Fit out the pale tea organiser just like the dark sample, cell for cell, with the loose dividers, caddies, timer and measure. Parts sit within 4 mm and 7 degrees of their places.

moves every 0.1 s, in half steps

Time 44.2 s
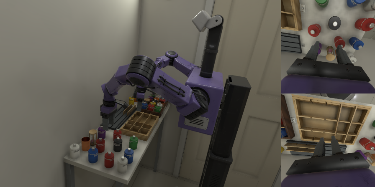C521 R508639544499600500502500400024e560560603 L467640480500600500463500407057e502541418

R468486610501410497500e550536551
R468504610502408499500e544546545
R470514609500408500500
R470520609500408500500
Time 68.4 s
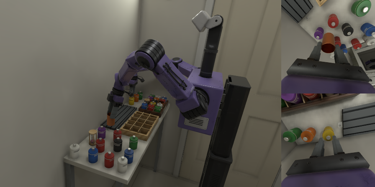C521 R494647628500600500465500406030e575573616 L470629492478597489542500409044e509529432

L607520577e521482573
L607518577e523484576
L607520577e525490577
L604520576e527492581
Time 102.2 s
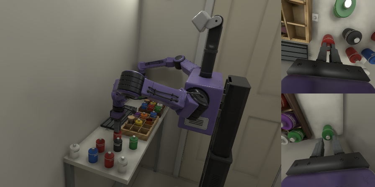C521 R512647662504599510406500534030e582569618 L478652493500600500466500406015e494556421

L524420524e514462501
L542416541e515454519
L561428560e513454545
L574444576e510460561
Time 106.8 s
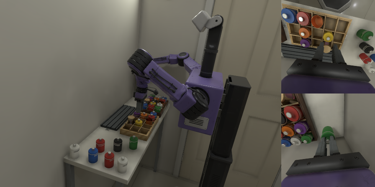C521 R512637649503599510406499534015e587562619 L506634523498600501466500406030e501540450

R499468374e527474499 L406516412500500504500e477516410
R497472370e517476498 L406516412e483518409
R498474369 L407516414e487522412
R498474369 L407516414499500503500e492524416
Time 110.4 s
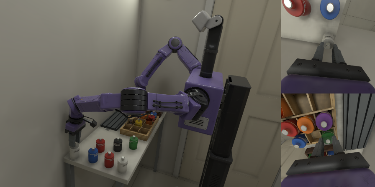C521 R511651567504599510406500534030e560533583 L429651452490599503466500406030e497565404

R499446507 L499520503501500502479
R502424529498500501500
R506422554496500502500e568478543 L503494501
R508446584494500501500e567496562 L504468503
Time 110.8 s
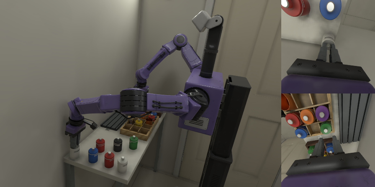C521 R511638573503600509406500534030e569528586 L429653452490599504466500406015e497566404

R511478605492500502500e558516571 L505438509
R510502617492500502500e548528569 L516414521
R511512619494500501500e545536567 L530406536
R513514618494500501500 L551416557
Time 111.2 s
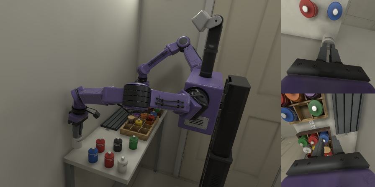C521 R513638594502600503406500534030e579532599 L432638457489599504466500406015e499561402

R511514614495500503500 L565436574499500498500e507462510
R509512597495500503500 L577458588e502466521
R507510573496500502500 L581474597e498468530
R504506541 L584482598e496468539
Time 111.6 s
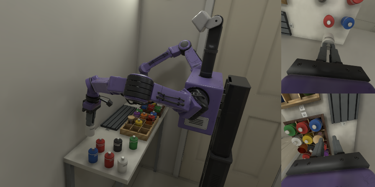C521 R514640611500600500406500534030e585539607 L446630473490599503466500406015e500554405

R502502517 L584486598e494468544
L584486598e493466551
L584486598e494466557
L584486598e495466564
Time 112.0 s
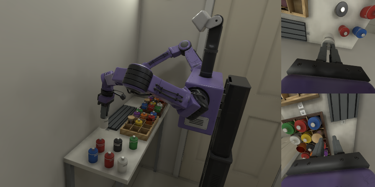C521 R514640612500600500406500534030e585540608 L461628490490599503466500406015e499548414

R500500500 L584484598e498468569
L584484598e501470574
L586486597e504472580
L586486597e507474582
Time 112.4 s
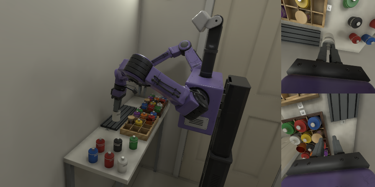C521 R514640612500600500406500534030e585540608 L476625508490599503466500406015e499542428

L584484598e511476585
L584484598e515478587
L584484598e520482589
L584484598e526486591
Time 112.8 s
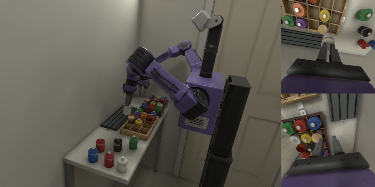C521 R514640612500600500406500534030e585540608 L491622526490599503466499406015e502538444

L584486598e530490590
L583486596e533494591
L583486596e537498591
L583488596e541504589
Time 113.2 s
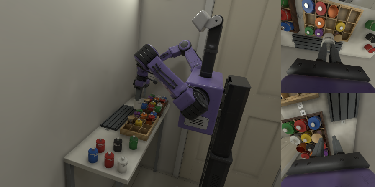C521 R514640612500600500406500534030e585540608 L506620543490599503466499406015e508536461

L579496594e544512587
L574514588e541522585
L565536576e537532578
L549560558e526538566
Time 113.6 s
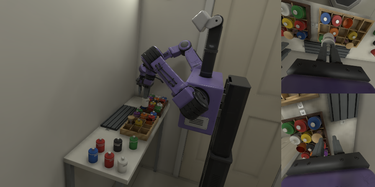C521 R515640612500600500406500534030e585540608 L520624559490599503466499406015e516540477

L531576538e517542552
L515578519e504540537
L506568508e493540522
L499544503e490528510
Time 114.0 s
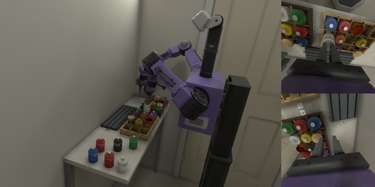C521 R514640612500600500406500534030e585540608 L523637563490599503466500406015e518547485

hold
hold
hold
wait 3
L499526498e493518504
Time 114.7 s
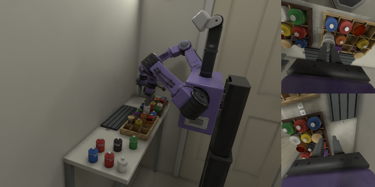C521 R514640612500600500406500534030e585540608 L523638563490599504466500406015e517549485

L499552498e483542507
L501570497e477558508
L500564500e478558505
L502542499e484542504
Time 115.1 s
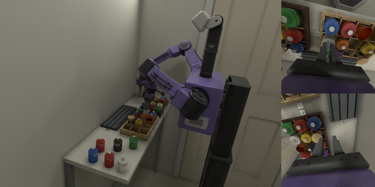C521 R514640612500600500406500534030e585540608 L523648563490599503466500406015e513558486

L502520499e492522502
Le498504501
hold
hold
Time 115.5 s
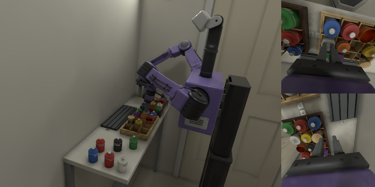C521 R515640612500600500406500534030e585540608 L523651563490599504466500406015e512560486

L500500500500500500515
hold
hold
hold
L499494498
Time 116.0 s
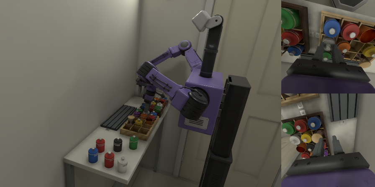C521 R514640612500600500406500534030e585540608 L523651563490599504466500406030e512560487

L498468496
L494440489
L482426462499500498500e479450452
L469434428e463448427
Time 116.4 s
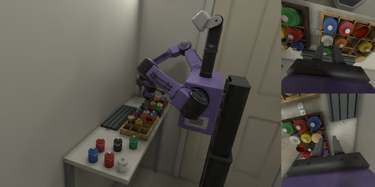C521 R515640612500600500406500534030e585540608 L522643560490599504466500406030e511554483

L454460400498500496500e450458406
L448490385498500496500e448470398
L445508380497500495500e451482395
L446516377e456490392
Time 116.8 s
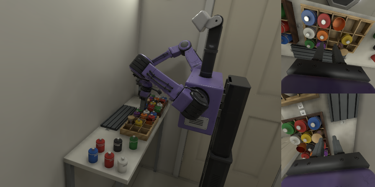C521 R514640612500600500406500534030e585540608 L513638541492600504466501406030e502548465

L444516378495500496500e463494388
L446516377e469500387
L446516377495500496500e476504383
L446516377497500495500e484508381
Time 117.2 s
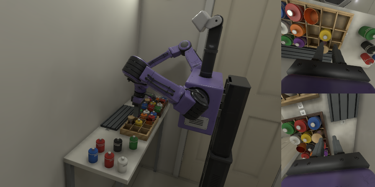C521 R514640612500600500406500534030e585540608 L503641520494600503466500406030e496547444

L443516376e492512379
L443516376498500496500e500518377
L446516377495500496500e509522380
L446516377e517528382
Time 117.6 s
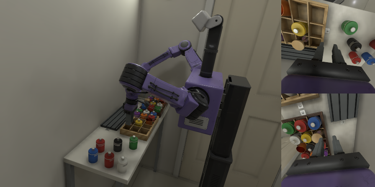C521 R514640612500600500406500534030e585540608 L493643498497600502466501406030e496550422

L446516377495500496500e525530385
L448516381e532534390
L455514399
L465512421496500497500
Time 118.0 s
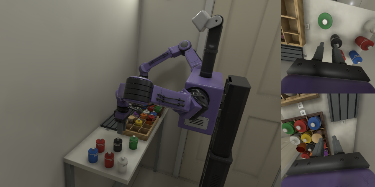C521 R514640612500600500406500534030e585540608 L484646477499600501466501406030e501556402

L479506452
hold
hold
hold
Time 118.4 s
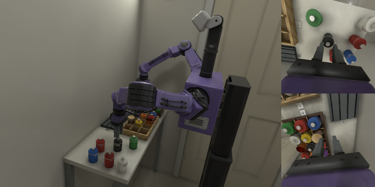C521 R514640612500600500406500534030e585540608 L481647471500600500465500406030e503558398

hold
hold
hold
L500526500
L501546502503498501500
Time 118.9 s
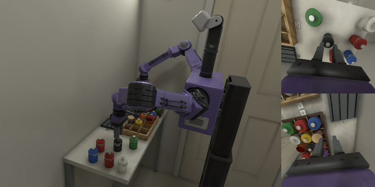C521 R515640612500600500406500534030e585540608 L481649471500600500466500406030e503558398

L501544502
L500522500
L500506500500500500500
hold
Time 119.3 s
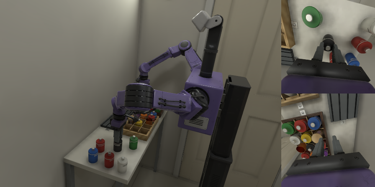C521 R514640612500600500406500534030e585540608 L481653472500600501466500406030e501560399

L500498500500500500479
hold
hold
hold
L501496502
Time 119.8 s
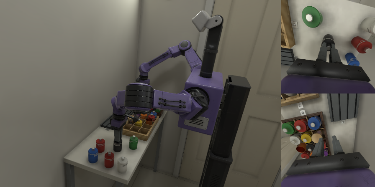C521 R514640612500600500406500534030e585540608 L481653472500600501466501406015e501560399

L505472509e504492498
L512444523e505480504
L526434554e495464532
L542438584e483454566
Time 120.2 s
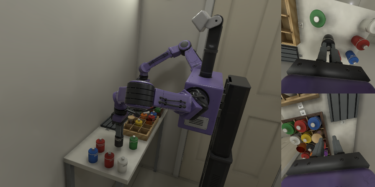C521 R514640611500600500406500534030e585540608 L483646475500600501467501406015e502556401

L553448603e478450591
L555452611e480454599
L556456613e486458605
L558456614e493462606
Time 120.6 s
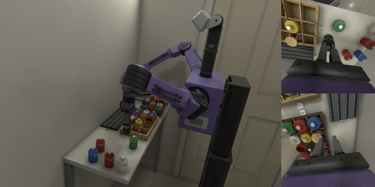C521 R514640612500600500406500534030e585540608 L492637495500600500466500406015e498547418

L558456614e501466608
L557456615e507470607
L557456615e512476607
L557458615e518480606
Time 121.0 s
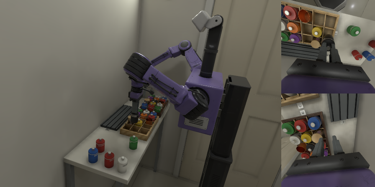C521 R514640612500600500406500534030e585540608 L503629515500600500466500406015e499541438

L556468613e521490604
L552484606e522500601
L541522582e514516586
L526556554e503530566
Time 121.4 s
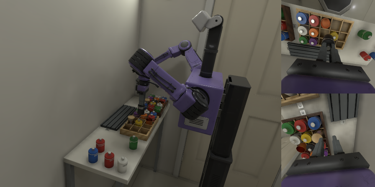C521 R515640612500600500406500534030e585540608 L512626534500600500466500406015e503541456

L511574526e494538544
L503568510
L499544503
L500520500500502500500
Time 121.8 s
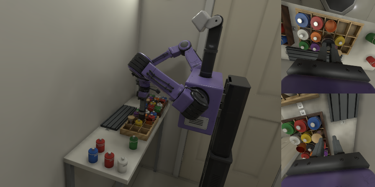C521 R514640612500600500406500534030e585540608 L514638537500600500466500406015e502546462

L500504500
hold
hold
hold
hold
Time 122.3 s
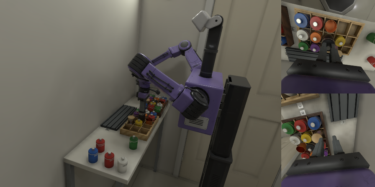C521 R514640612500600500406500534030e585540608 L514638537500600500466500406015e502547463

L499526498
L499552498
L499570498e492536518
L500564500e492536518
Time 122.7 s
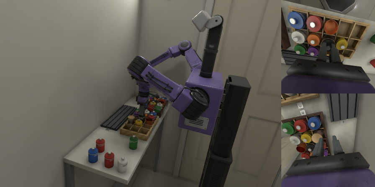C521 R514640612500600500406500534030e585540608 L514647537500600500466500406015e501550465

L500544500
hold
hold
hold
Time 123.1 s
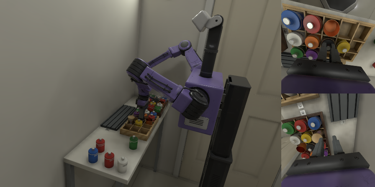C521 R515640612500600500406500534030e585540608 L514651537500600500466500406015e500553466

hold
L499502498500498500515
hold
hold
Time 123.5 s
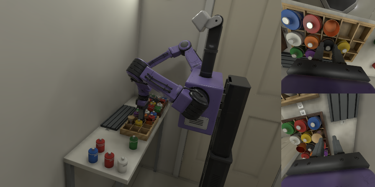C521 R514640612500600500406500534030e585540608 L514652537500600500466500406030e500553466

hold
L500494500
L499470498
L494442494
L483416477e500458453
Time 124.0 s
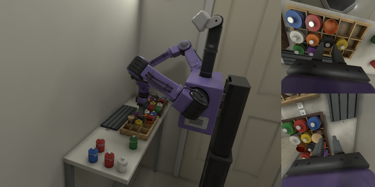C521 R514640612500600500406500534030e585540608 L513645536500600500466500406030e501550465

L469410458e495458430
L448430432e487468412
L433458416e482484403
L424488404e480500399
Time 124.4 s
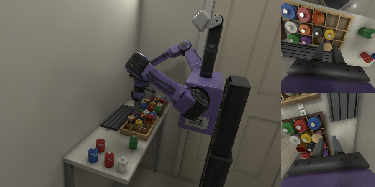C521 R514640612500600500406500534030e585540608 L504634525500600501466501406030e499544450

L421506402e482510403
L422518401e486516406
L422520401e490522405
L421520399e496526407
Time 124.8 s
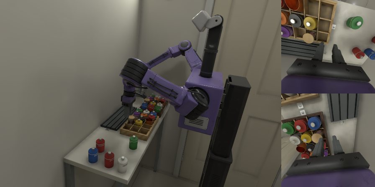C521 R514640612500600500406500534030e585540608 L489636507500600501466501406030e496547432

L421520399e500526411
L422520401e505528416
L422520401e508530421
L422520401e511532424
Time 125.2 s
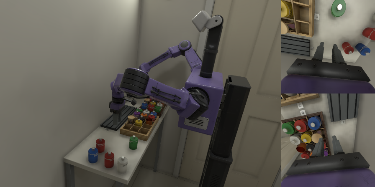C521 R514640612500600500406500534030e585540608 L475640489500600501466501406030e497552416

L422518401e513530432
L423518403e516530437
L426520408e515530447
L443526426
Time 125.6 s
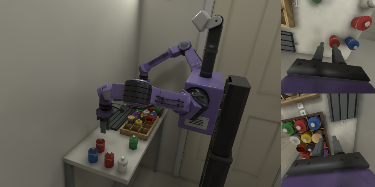C521 R514640612500600500406500534030e585540608 L461643472500600501466501406030e499558404

L459530449
L480524475
hold
hold
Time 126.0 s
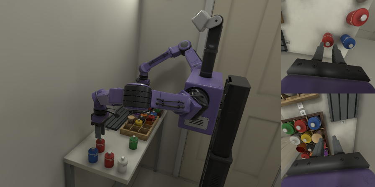C521 R514640612500600500406500534030e585540608 L458647467500600500466500406030e500560402

hold
hold
hold
hold
L501524502500502500500
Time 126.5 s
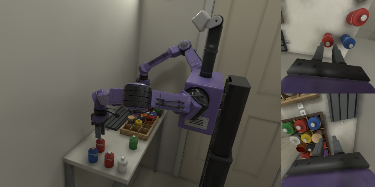C521 R514640612500600500406500534030e585540608 L458647467500600500466500406030e500560402

L503546501
L503544501
hold
L500504500500500500500
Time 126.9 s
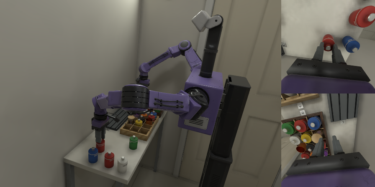C521 R514640612500600500406500534030e585540608 L458653468500600500465500406030e498562403

hold
L500500500500500500479
L500500500
hold
hold
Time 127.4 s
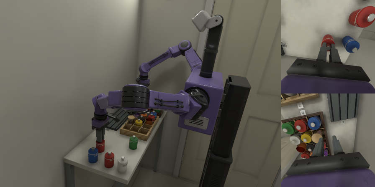C521 R514640612500600500406500534030e585540608 L458653468500600500465500406015e498562403

L501496502
L504472507
L510448519e506482499
L527436547e501472515
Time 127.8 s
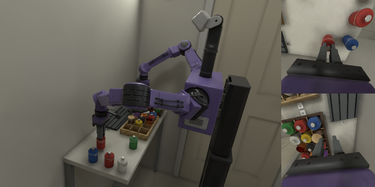C521 R514640612500600500406500534030e585540608 L459648470500600500466500406015e499561403

L544442574e493466538
L555450595e487462557
L559456602e487462568
L561458606e488464572
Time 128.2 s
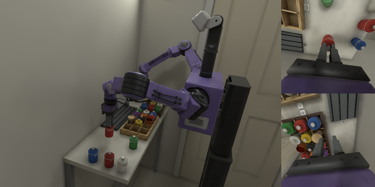C521 R514640612500600500406500534030e585540608 L469639486500600500466500406015e497554412

L562460603e491466577
L562460603e495466580
L560460604e499468584
L560460604e503470587
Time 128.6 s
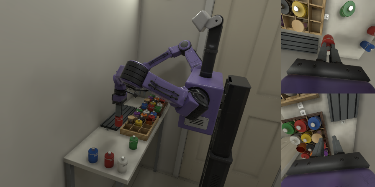C521 R514640612500600500406500534030e585540608 L480631505500600500466500406015e496548426

L560460604e509474588
L560460604e513476588
L559460602e517480588
L559462602e520484589
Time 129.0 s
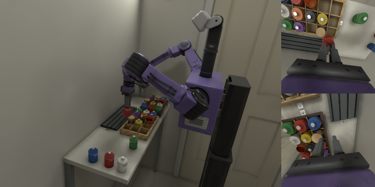C521 R514640612500600500406500534030e585540608 L491624524500600500466500406015e498543443

L560468600e525490589
L555494591e522502584
L546524578e515516576
L529556550e503530557
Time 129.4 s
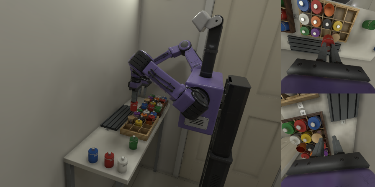C521 R515640612500600500406500534030e585540608 L500624540500600499466499406015e502543459

L514574526e495536537
L502576508
L497566499
L498542496
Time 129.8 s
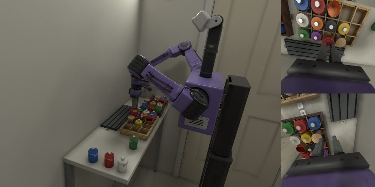C521 R514640612500600500406500534030e585540608 L501637542500600500466500406015e501549465

L501520497
hold
hold
hold
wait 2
